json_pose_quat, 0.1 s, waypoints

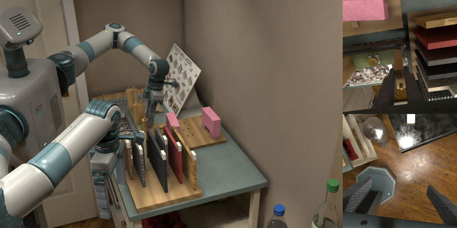R 439 -282 380, 0 0 -100, 0 -100 0, 128. L 354 419 184, -21 -11 -97, 49 -87 0, 19. Base. Camera 785 -1100 1146, -18 84 -51, 98 19 -4
{"right": {"position": [0.439, -0.282, 0.380], "rotation": [0.000, -1.000, 0.000, 0.001], "gripper": 0.128}, "left": {"position": [0.354, 0.419, 0.184], "rotation": [0.029, 0.961, 0.250, -0.117], "gripper": 0.019}, "base": [0.000, 0.000, 0.000]}

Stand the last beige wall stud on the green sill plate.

{"right": {"position": [0.439, -0.281, 0.380]}, "left": {"position": [0.353, 0.419, 0.179], "rotation": [0.032, 0.961, 0.250, -0.117], "gripper": 0.000}}
